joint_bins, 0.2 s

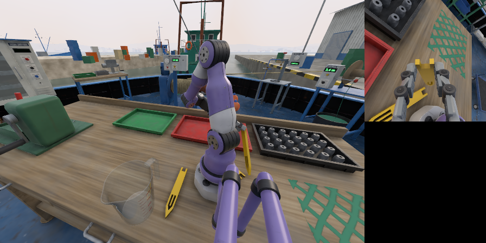R joints 44 14 136 82 56 -148, -71 -164 160, -88 7 -48, -29 71 64, 25. Camera 27 314 432, 26 -83 -50, -95 -30 0

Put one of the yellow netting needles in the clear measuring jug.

148 100 119 128 127 102 0
